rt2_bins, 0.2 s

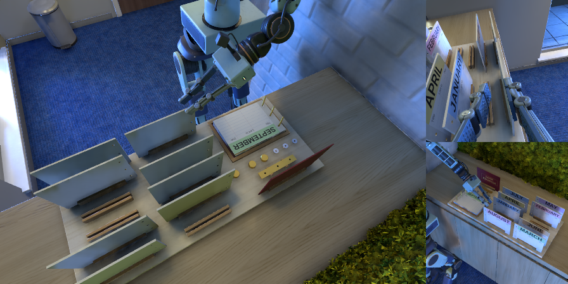R 359 -296 208, -4 -83 -55, -100 -1 10, 26. Base. Camera 723 -443 687, -41 26 -87, 49 87 3

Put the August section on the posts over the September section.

0 118 114 121 129 116 125 207 128 128 128
